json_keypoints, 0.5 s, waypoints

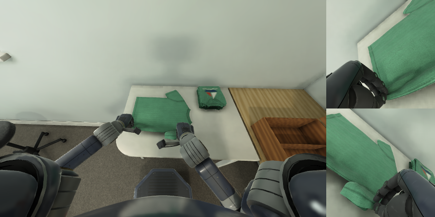R 322 -82 880, 9 0 -100, 100 -4 9, 0, tips 15 43 123, 21 55 125, 4 53 124, -13 50 122, -27 52 110. L 396 188 840, 9 -1 -100, -100 3 -9, 0, tips 15 -46 121, 21 -54 125, 4 -57 124, -12 -52 122, -27 -55 109. Base. Head 0 54. Camera 104 1 1420, 59 0 -81, 0 -100 0
{"right": {"points": [311.9, -81.8, 999.8, 312.4, -81.5, 879.3, 332.3, -82.2, 881.1], "thumb": [15.2, 42.8, 122.7], "index": [21.4, 55.1, 125.4], "middle": [3.8, 53.3, 124.4], "ring": [-12.7, 49.6, 121.8], "little": [-27.3, 51.7, 109.6]}, "left": {"points": [385.9, 189.1, 959.9, 386.3, 188.5, 839.5, 406.2, 187.9, 841.2], "thumb": [15.0, -46.2, 121.4], "index": [21.2, -53.6, 124.6], "middle": [3.8, -57.3, 124.2], "ring": [-12.3, -52.0, 121.6], "little": [-27.4, -54.6, 109.0]}, "base": [0.0, 0.0, 0.000], "head": [0.000, 0.943]}

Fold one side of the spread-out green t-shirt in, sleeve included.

{"right": {"points": [362.2, -84.1, 1036.9, 362.6, -83.9, 916.5, 382.5, -84.6, 918.2], "thumb": [16.5, 54.0, 118.0], "index": [20.4, 45.2, 121.4], "middle": [4.0, 51.9, 123.6], "ring": [-12.7, 50.3, 121.8], "little": [-27.2, 51.6, 109.6]}, "left": {"points": [405.1, 189.3, 975.1, 405.6, 188.7, 854.7, 425.5, 188.0, 856.4], "thumb": [16.6, -53.7, 118.1], "index": [20.0, -48.1, 122.1], "middle": [4.0, -54.7, 123.1], "ring": [-12.3, -51.9, 121.6], "little": [-27.3, -54.6, 109.0]}, "head": [-0.002, 0.943]}
